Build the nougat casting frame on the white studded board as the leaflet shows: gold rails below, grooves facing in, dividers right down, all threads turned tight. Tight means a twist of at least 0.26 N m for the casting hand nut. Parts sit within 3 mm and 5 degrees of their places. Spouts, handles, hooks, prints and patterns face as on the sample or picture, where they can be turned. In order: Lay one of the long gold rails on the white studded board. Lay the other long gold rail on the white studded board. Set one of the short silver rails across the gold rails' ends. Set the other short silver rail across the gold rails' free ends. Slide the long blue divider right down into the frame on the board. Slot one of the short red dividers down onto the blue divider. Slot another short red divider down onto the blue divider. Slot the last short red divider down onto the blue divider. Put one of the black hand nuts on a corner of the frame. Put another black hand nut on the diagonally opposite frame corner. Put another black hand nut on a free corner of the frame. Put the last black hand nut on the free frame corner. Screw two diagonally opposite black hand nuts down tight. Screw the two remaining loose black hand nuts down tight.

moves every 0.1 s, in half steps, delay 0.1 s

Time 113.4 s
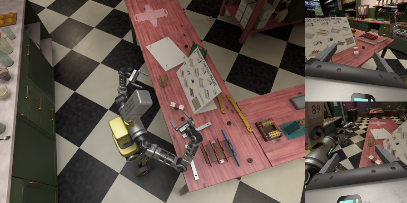C561 R542822391452525584584487552110e548872317 L482845485590511457455523413110e423910503

hold
R500496500 L500494500
R500482500e500482500 L500482500e500482500
R500466500e500466500 L500468500e501468496
R500454500e500454500 L500454500e500456500
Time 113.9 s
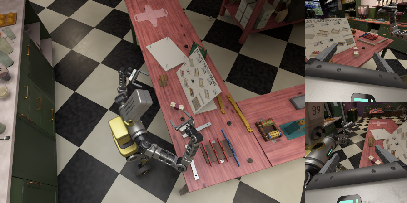C561 R542818391452525584584487552110e548868317 L482841485590511457455523413110e423906503

R500446500e503450503 L500446500e497446510
R500450500e503452503 L500450500e498452506
R500458500e500458500 L500458500e500458500
R500458500e500458500 L500458500e500460500
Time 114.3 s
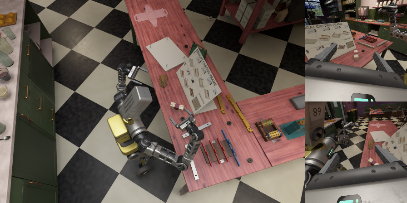C561 R542808391452525584584487552110e548858318 L482831485590511457456523413110e422896504

R500458500e500458500 L500458500e500460500
R500462500e498460499 L500462500e501462498
R500470500e497468495 L500472500e503470490
R500484500e495480494 L500484500e501484488
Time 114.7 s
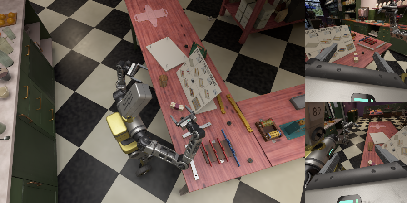C561 R542799391452525584584487552110e548849318 L482823485590511457455523413110e423888504

hold
L500500500
hold
hold
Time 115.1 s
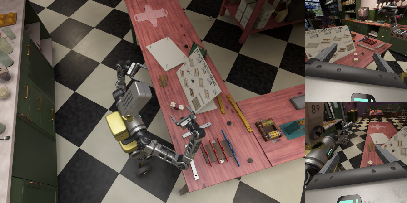C561 R542799391452525584584487552110e548849317 L482822485590511457455523413110e423887503

hold
B507500508
B522500524
B537501541
B544502549
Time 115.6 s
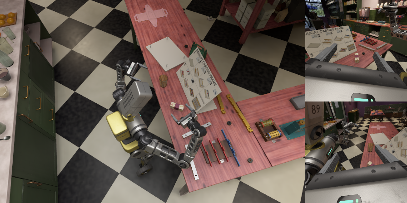C561 R546799398448525582582486556110e560849328 L482822489592511461460523412110e423887505

B541502546
B529501533
hold
B501500502
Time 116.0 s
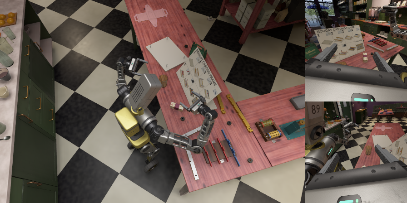C561 R559799419438525575574487566110e577849346 L485823502595511472470523407110e423887509

hold
B501500502
B504500503
B506500504
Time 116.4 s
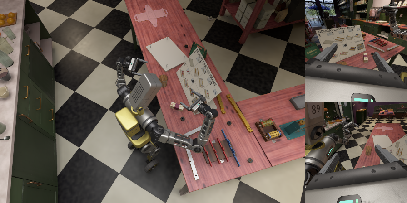C561 R558799418439525575574487565110e577849346 L484822501595511472471523407110e423887509

B506500505
B507500506
B508500507
B508500507
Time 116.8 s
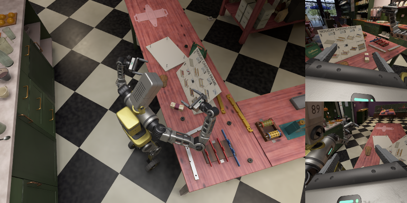C561 R560799421437525574573487567110e581849350 L485822503596511474472523407110e423887510

B509500508
B509500508
B510500509
B510501509
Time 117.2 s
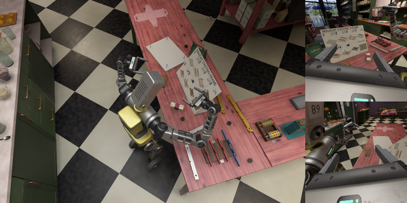C561 R563799426436525572572487568110e585849355 L486822506596511476474523406110e424887511

B511501509
B511500509
B511500510
B510500510
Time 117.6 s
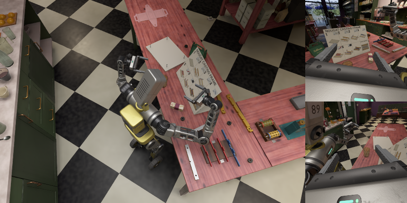C561 R566799432434525571570487570110e590849362 L487822510597511479477523405110e425887513

B510500509
B510500509
B510500509
B510500509
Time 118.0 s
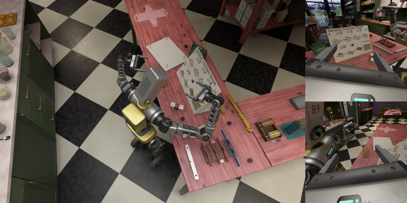C561 R569799437432525569568487572110e595849368 L487822513598511482479523405110e425887514

B509500508
B508500507
B508500506
B507500506
